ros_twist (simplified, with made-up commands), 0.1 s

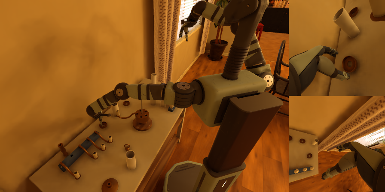R 554 -12 1331, 0 0 -100, 100 0 0, 81, tips 13 -11 103, 20 89 104, 5 90 105, -9 34 55. L 405 647 844, -1 1 -100, -100 0 1, 70, tips 12 2 104, 20 -81 105, 5 -81 105, -8 -34 55. Base. Camera -432 515 1642, 78 -18 -60, -25 -97 -2

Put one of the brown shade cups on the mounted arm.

right_twist: {linear: {x: 0.000, y: 0.000, z: 0.000}, angular: {x: 0.00, y: 0.00, z: 0.00}}
right_gripper: {position: 0.081}
right_thumb: {thumb_x: 0.000, thumb_y: 0.000, thumb_z: 0.000}
right_index: {index_x: 0.000, index_y: 0.000, index_z: 0.000}
right_middle: {middle_x: 0.000, middle_y: 0.000, middle_z: 0.000}
right_ring: {ring_x: 0.000, ring_y: 0.000, ring_z: 0.000}
left_twist: {linear: {x: 0.004, y: -0.001, z: 0.005}, angular: {x: 0.00, y: 0.00, z: 0.00}}
left_gripper: {position: 0.070}
left_thumb: {thumb_x: 0.000, thumb_y: 0.000, thumb_z: 0.000}
left_index: {index_x: 0.000, index_y: 0.000, index_z: 0.000}
left_middle: {middle_x: 0.000, middle_y: 0.000, middle_z: 0.000}
left_ring: {ring_x: 0.000, ring_y: 0.000, ring_z: 0.000}
cmd_vel: {linear: {x: 0.000, y: 0.000}, angular: {z: 0.00}}
